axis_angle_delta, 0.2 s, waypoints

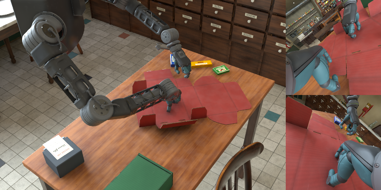R 492 -10 799, 1 1 -100, 19 98 2, 28, tips 16 17 106, 16 76 108, 6 44 74, -10 40 66. L 529 203 824, 9 -11 -99, -67 73 -14, 28, tips 16 -17 107, 16 -77 107, 6 -44 74, -10 -40 66. Base. Camera 597 -1230 1914, -15 75 -65, 99 16 -5

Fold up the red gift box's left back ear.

right position: -1.1 -0.2 -1.6; rotation: 0.09 0.80 0.60 1.1; gripper: 3.3; thumb: 0.4 -0.4 0.1; index: -0.2 0.5 0.2; middle: 0.0 0.0 0.0; ring: 0.0 0.0 0.0
left position: 0.0 0.0 -2.5; rotation: 0.60 -0.04 0.80 0.3; gripper: 2.9; thumb: 0.0 0.1 -0.1; index: 0.0 0.1 0.1; middle: 0.0 0.0 0.0; ring: 0.0 0.0 0.0
base: 0.0 0.0 0.0
